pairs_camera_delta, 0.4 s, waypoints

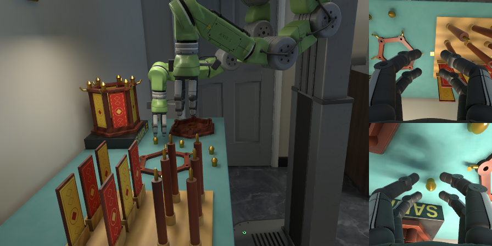R -110 38 1220, -3 96 28, 15 28 -95, 33, tips 18 -26 146, 18 23 146, -18 23 147, -18 -24 146. L 7 -40 783, 1 95 32, -11 32 -94, 30, tips 18 24 146, 18 -23 147, -18 -23 147, -18 23 147. Base. Camera 455, -6 -95 -31

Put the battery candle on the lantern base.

R: position x=-19 y=-48 z=+54 rotation rx=+0.1 ry=+3.8 rz=+6.1 grip=+17 thumb thumb_x=+0 thumb_y=-7 thumb_z=+0 index index_x=+0 index_y=+10 index_z=+0 middle middle_x=+0 middle_y=+10 middle_z=+0 ring ring_x=+0 ring_y=-9 ring_z=+0 | L: position x=+0 y=+0 z=+0 grip=+1 thumb thumb_x=+0 thumb_y=+0 thumb_z=+0 index index_x=+0 index_y=+0 index_z=+0 middle middle_x=+0 middle_y=-1 middle_z=+0 ring ring_x=+0 ring_y=+1 ring_z=+0 | base forward=+0 left=+0 turn_left=+0.0
